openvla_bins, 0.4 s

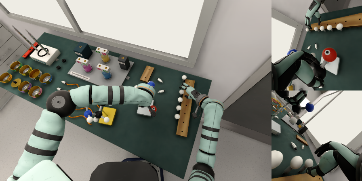R 273 8 840, -15 0 99, -49 -87 -8, 45, tips 13 11 104, 18 68 105, 4 69 105. L 42 66 760, -31 53 79, -58 55 -60, 39, tips 3 -11 104, 18 -62 104, 5 -64 105. Base. Camera 850, -13 -46 -88

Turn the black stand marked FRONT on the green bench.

128 128 128 128 128 128 149 128 128 128 128 128 128 128 128 128 134 116 107 123 153 144 170 133 130 129 128 123 129 127 124 128 128 128 128
